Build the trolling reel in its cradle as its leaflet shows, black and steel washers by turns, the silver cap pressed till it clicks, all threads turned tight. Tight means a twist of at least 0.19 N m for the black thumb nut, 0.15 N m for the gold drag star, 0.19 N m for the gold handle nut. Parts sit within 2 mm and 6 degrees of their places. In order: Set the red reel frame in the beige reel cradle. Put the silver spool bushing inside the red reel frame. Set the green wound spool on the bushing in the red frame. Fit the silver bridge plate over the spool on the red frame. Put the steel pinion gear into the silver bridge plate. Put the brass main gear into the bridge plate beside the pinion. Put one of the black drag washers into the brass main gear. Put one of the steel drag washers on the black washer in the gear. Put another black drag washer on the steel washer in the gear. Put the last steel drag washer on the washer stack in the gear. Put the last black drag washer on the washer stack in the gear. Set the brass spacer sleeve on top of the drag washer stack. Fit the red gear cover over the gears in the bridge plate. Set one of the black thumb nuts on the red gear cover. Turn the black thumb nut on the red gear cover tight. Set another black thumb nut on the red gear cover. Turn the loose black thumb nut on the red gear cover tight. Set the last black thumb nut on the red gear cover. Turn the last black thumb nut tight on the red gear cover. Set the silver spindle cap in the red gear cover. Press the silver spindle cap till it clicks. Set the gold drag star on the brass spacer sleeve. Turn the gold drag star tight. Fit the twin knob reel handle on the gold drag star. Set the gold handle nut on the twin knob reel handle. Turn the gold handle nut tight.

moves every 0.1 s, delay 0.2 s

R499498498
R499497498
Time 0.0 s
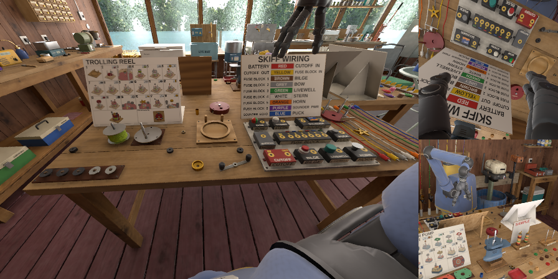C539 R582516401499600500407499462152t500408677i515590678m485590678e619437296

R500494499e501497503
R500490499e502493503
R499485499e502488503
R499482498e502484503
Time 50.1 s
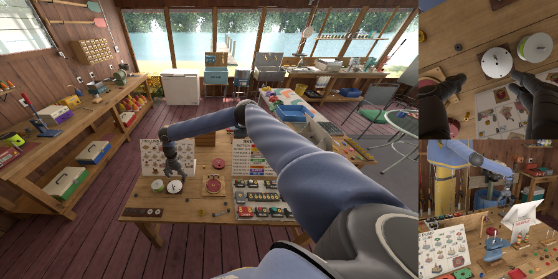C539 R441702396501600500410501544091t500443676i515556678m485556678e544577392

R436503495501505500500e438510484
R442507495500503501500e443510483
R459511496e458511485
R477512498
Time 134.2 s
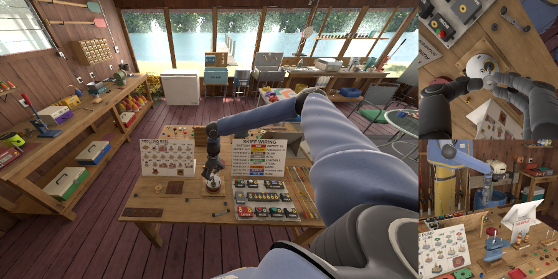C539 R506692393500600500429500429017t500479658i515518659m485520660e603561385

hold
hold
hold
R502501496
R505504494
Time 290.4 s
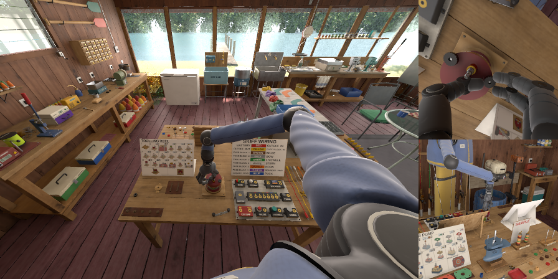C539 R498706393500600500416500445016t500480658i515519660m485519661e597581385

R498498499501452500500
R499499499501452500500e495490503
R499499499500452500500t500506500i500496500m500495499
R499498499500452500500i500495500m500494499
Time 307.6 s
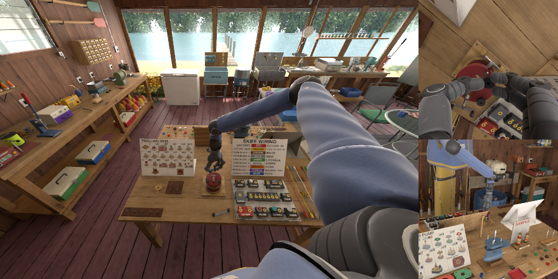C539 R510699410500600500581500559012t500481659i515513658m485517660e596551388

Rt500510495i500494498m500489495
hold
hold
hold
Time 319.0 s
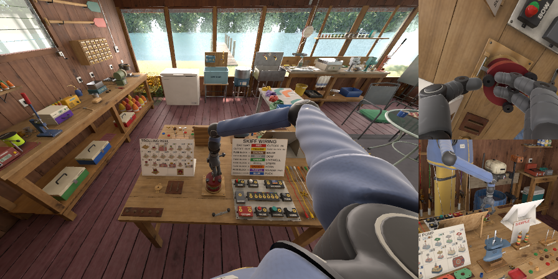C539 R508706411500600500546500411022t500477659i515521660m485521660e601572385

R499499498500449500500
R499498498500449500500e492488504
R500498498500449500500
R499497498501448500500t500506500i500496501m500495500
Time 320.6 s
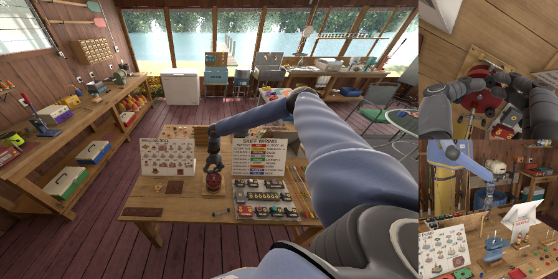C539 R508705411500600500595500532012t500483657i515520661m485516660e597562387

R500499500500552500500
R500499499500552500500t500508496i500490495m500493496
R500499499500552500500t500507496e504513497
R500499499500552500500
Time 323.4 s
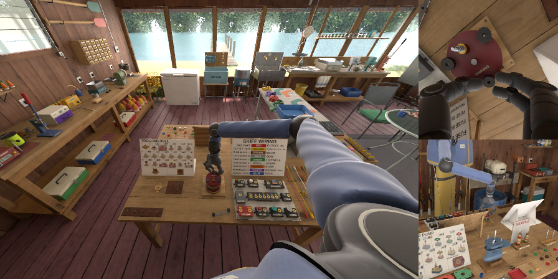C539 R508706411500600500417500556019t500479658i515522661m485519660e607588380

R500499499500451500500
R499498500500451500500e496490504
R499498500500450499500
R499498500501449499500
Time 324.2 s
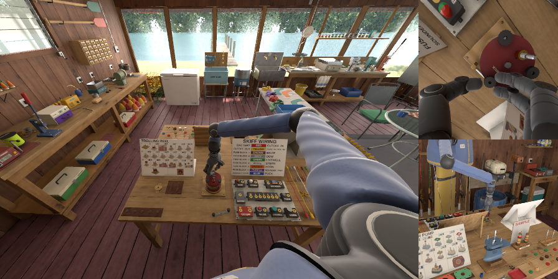C539 R509706411500600500434500425021t500478658i515521660m485520660e604581382

R499499499500449500500e497490503
R499498499500448500500
R499498498501448500500
R499498498501449500500e496489503
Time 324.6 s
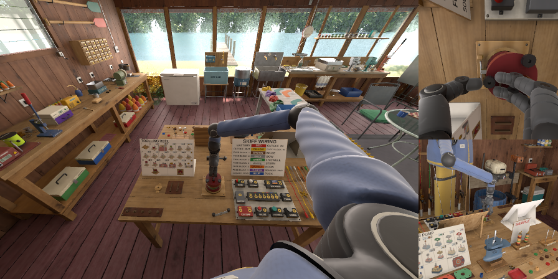C539 R508706411500600500502500400021t500478658i515521660m485520660e602576384

R499498498500449500500
R498498498500449500500
R498499498500448500500
R499499498500448500500e492489504
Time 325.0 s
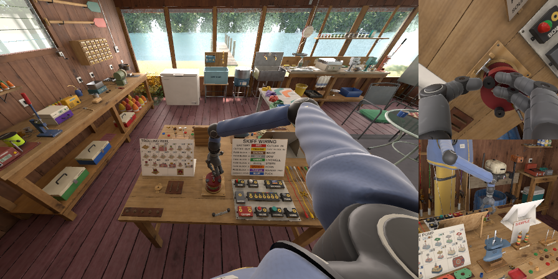C539 R508706411500600500569500428021t500478658i515521660m485520660e601571385

R499498498500449500500
R500498497500449500500t500503500i500496500m500497500
R500498498500448500500t500505500i500495500m500495500e494486503
R500498498501449500500i500495500
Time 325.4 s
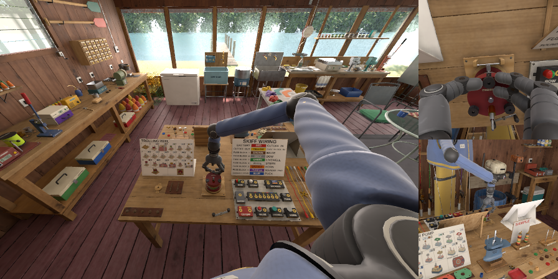C539 R508706411500600500600500494021t500478658i515521660m485520660e598566387

R500498499501464500500t500500499i500500499m500501500
R500499499500484500500t500501498i500499499m500500499
R500499499m500499499
Rt500503499i500498499m500498499
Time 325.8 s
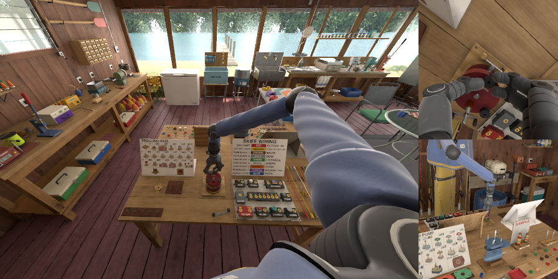C539 R508706411500600501582500557014t500481659i515517660m485517660e596560388

hold
Ri500499500
R500498499500515500500
R500498499500535500500m500498499
R500499500500548500500t500503499i500498499m500497499
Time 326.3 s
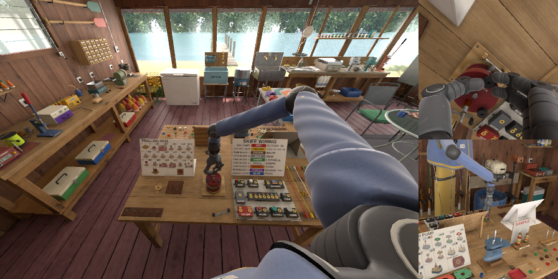C539 R508706411500600500580500560013t500481657i515516659m485517659e596560388

R499499500500551500500i500497499e503514498
R499499500500551500500t500504499m500496499
R499499500500551500500i500496498
R500499499500552500500t500505498m500495498
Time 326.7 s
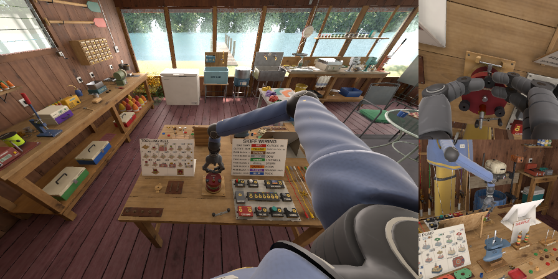C539 R508706411500600500600500504013t500481658i515516660m485517660e598565387

R500499499500552500500i500495498m500494498e504513497
R500499499500551500500t500506497m500494497
R500499499500551500500t500507497i500494497m500493497
R500499499500552500500
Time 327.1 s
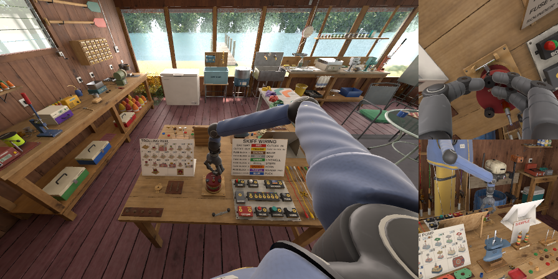C539 R508706411500600500576500435013t500482658i515516660m485517660e601570385

R500500499500552499500t500508496i500493496m500492496e501512498
R500500499500551500500
R500500499500551500500t500509496i500492496m500491496
R500499499500552500500e502512497
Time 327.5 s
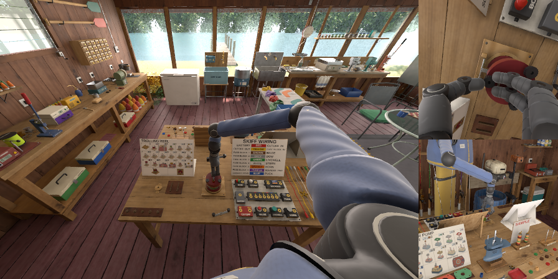C539 R508706411500600500512500401013t500482658i515516660m485517660e602575384

R500499499500552500500
R500500499500551500500t500508496
R500500498500551500500i500492496e502511497
R499500498500550500500t500507496m500492496
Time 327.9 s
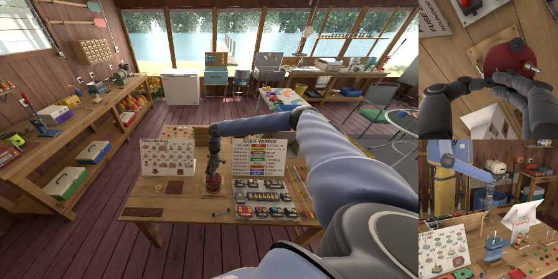C539 R508705411500600500441500419012t500482658i515517660m485518660e604580383

R499500499500550500500i500493496
R499500499500550500500
R500500499500549500500e502509497
R500500498500549500500
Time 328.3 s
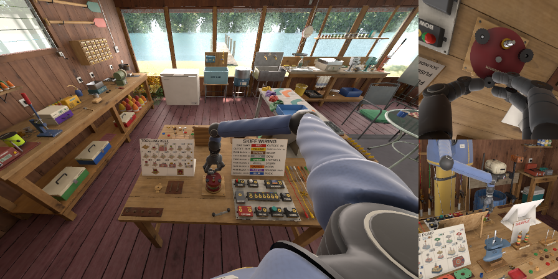C539 R509705411500600500402500479012t500482658i515516660m485517660e605584381

R499500498500549500500
R499500498500549500500t500505498i500495498m500494498
R499499499500549500500t500501500i500499500m500499500e501509497
R499499499500545500500t500499500i500501500m500501500
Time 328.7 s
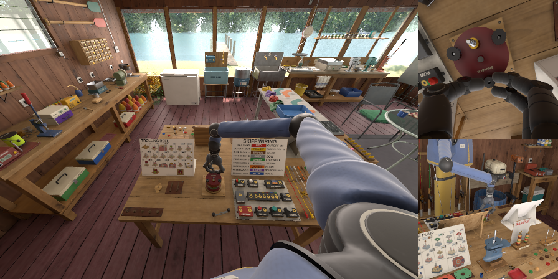C539 R509706411500600500412500548012t500482658i515516660m485517660e606588380

R500500499500514500500t500497500i500503500m500503500
R500500499500477500500t500496500i500504500m500504500
R500499499500455500500e499491503
R500498499501450500500i500502500
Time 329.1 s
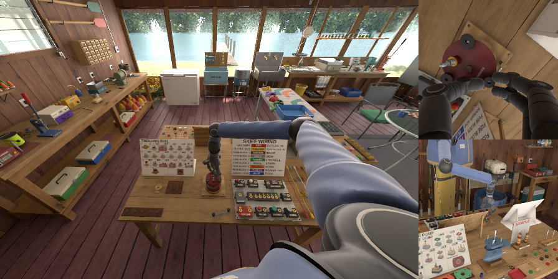C539 R508706411500600500448500585014t500481658i515517660m485518660e606591379

R499497499501450500500
R499498499500451500500e498491503
R499498500500451500500
R499498500500451500500
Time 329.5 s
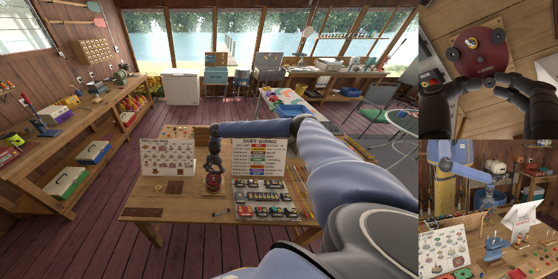C539 R509706411500600501406500534021t500478658i515520660m485521660e606587380

R500498499500451500500
R500499499500450500500e496490504
R499499499500449499500
R498497500500449500500
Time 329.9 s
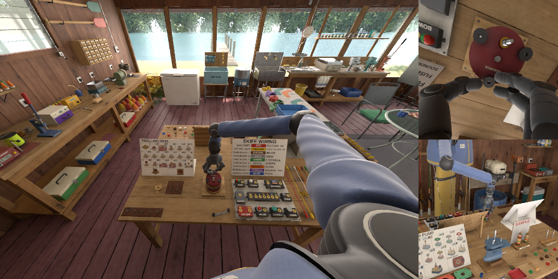C539 R508706411500600500407500464021t500478658i515521660m485521661e605584381

R498498499500449500500
R499499499501449500500e497490503
R499499498501449500500
R499498499500449500500
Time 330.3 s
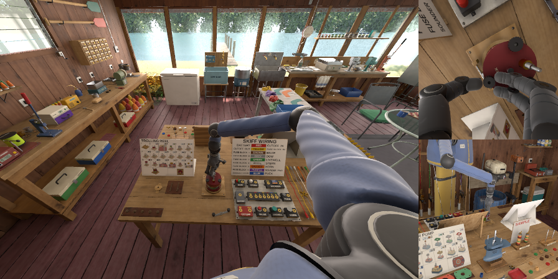C539 R508706411500600500455500411021t500478658i515521660m485521661e604579383

R499498499500448500500
R499498498500448500500e494488504
R499498498500449499500
R498498498500449500500
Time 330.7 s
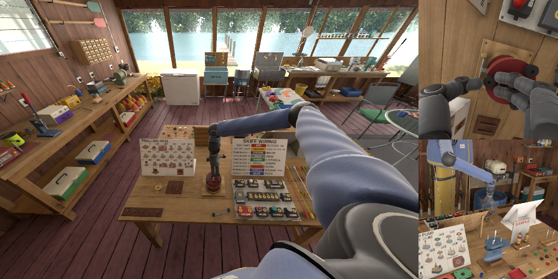C539 R508706411500600500528500404021t500478658i515521660m485521661e602575384

R499498498500448500500
R499499498500448500500e495489503
R499498498501449500500
R499498498501449500500
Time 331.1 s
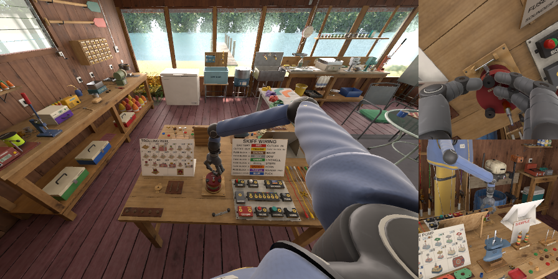C539 R508706411500600500586500448021t500478658i515521660m485521661e600570386

R500498498500449500500t500506501i500495500m500494500e494488503
R500498498500449500500
R500498498500453500500t500501500i500499500m500499500
R500499498500471500500t500501497i500499498m500499498
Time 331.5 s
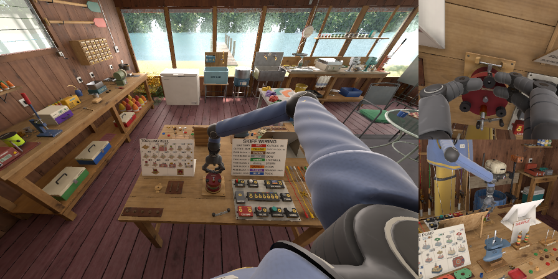C539 R508706411500600500598500520019t500479659i515520660m485520661e597564387

Rt500501498i500499498
Rt500503499i500497499m500497499
Rt500503499
R499498499500505500500
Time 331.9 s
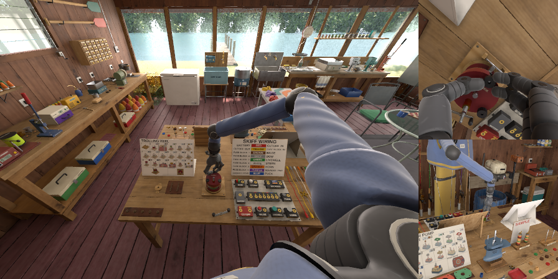C539 R508706411500600500580500560014t500482657i515518660m485517660e596561388

R499499499500523500500t500503499e499506500
R499499500500541500500m500497498
R499499500500550500500t500504499i500496498
R500499500500552500500
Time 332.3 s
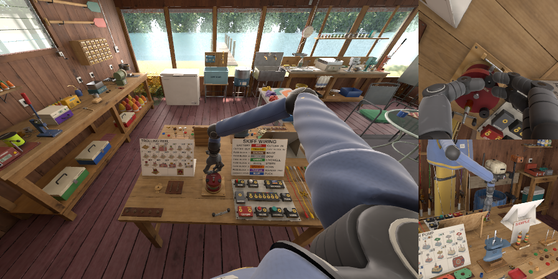C539 R508706411500600500587500549013t500482658i515517660m485517660e596562388

R500499500500552500500t500505498i500495498m500495498e505515497
R500499500500551500500
R500499500500551500500m500494497
R500499499500552500500t500506497i500494497e504513497
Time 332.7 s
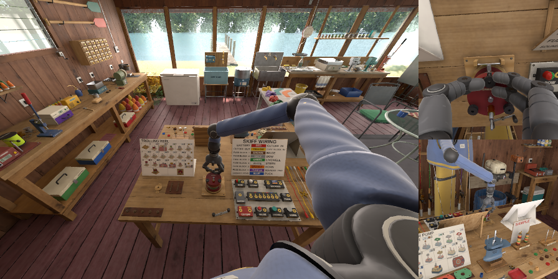C539 R508706411500600500598500478013t500482658i515517660m485517660e599568386

R500499499500552499500i500493497m500493497
R500499499500551500500t500507497
R500499499500551500500i500492496m500492496
R501499499500552500500t500508496e503512497
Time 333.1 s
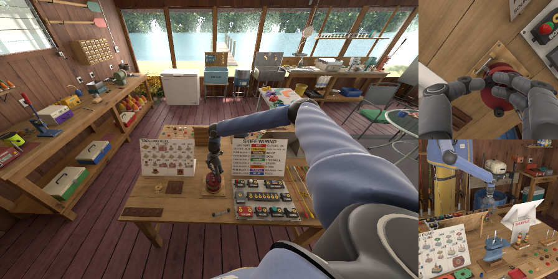C539 R508706412500600500557500418013t500482658i515517660m485517660e601572385

R500499499500551500500t500509496m500491496
R500499499500551500500t500508496m500492496
R500499498500552500500e504512496
R500499498500552500500
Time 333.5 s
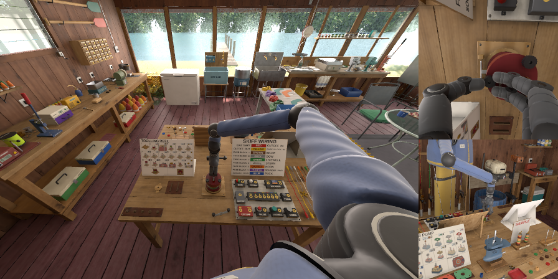C539 R508706412500600500486500401012t500482658i515517660m485517661e603577384

R500499498500551500500
R500499498500551500500t500507497e502511497
R499499498500552500500
R499499499500552500500
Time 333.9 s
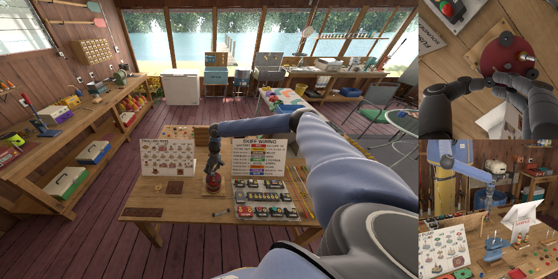C539 R509706411500600500423500437012t500482658i515517661m485517661e605582382

R499499499500550500500e502510497
R499499499500549500500
R499499499500549500500
R499499499500549500500t500506497i500494496m500493496e503510496
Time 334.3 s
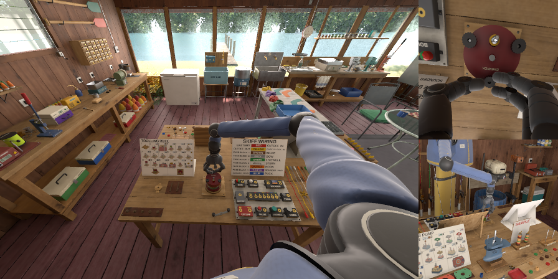C539 R509706411500600500400500505012t500482658i515517661m485517661e606586381

R499499499501549500500t500503499i500497499m500497499
R499499499501550500500t500499500i500501500m500501500
R499499499500532501500t500498500i500502500m500502500e502504498
R500499500500494501500t500497500i500504500m500504500
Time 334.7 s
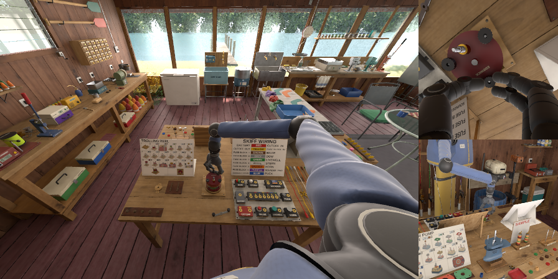C539 R509706411500600500428500569012t500482658i515517661m485517661e606590380

R500499500500464500500t500496500i500504500m500504500
R500499499500452500500
R499498499500450500500
R500498498501450500500e499490503
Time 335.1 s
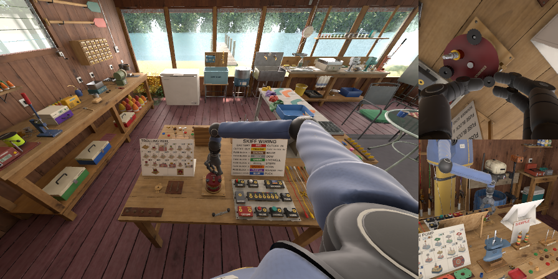C539 R509706411500600500430500572019t500479658i515520661m485520661e606590379

R499498499501451500500
R499498500500450500500
R499499499500450499500
R500498499500449499500m500499499e496490504
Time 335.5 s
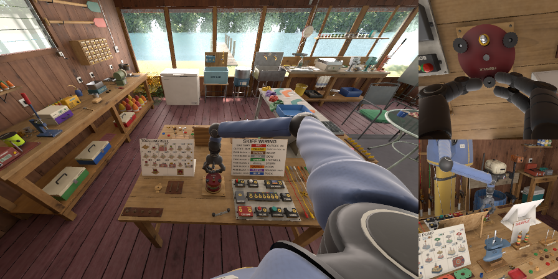C539 R509706411500600501400500508022t500478658i515521661m485522661e606586381

R499498499500449500500
R499498500500449500500t500500501
R499499499500449500500e495490504
R499498499500448500500
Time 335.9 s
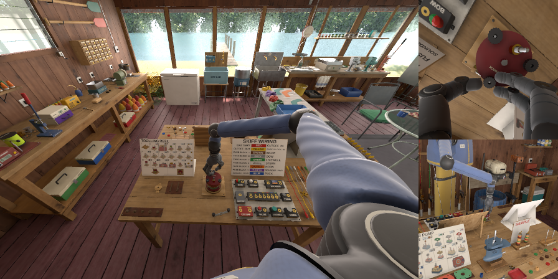C539 R508706411500600500421500439021t500477658i515521661m485521660e605582382

R498498499500448500500
R499499498500449500500
R499498499501449500500e497489503
R499498499501448500500
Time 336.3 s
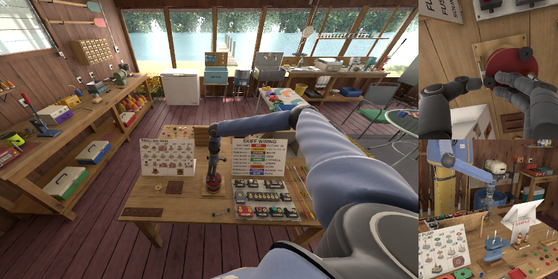C539 R508706412500600500484500401021t500477659i515521661m485521660e603578383

R499498498500449500500
R499498498500449500500e493489504
R499498498500449500500
R498498498500448500500
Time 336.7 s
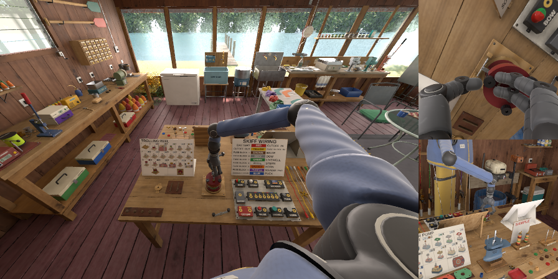C539 R508706412500600500555500416021t500477659i515521661m485521660e601573385

R499499497500448500500
R499498498501449500500e495487503
R500498498500449500500t500503500i500496500m500497501
R500498498500449500500t500505500i500494500m500495501
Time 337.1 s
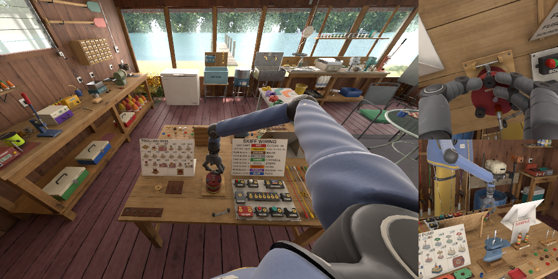C539 R508706411500600500597500476021t500477659i515521661m485521660e599568386

R500499498500449500500m500495500
R499498498500463500500t500500499i500499499m500499499
R500498498500483500500t500501498i500499498m500499498
Rt500502498i500498498
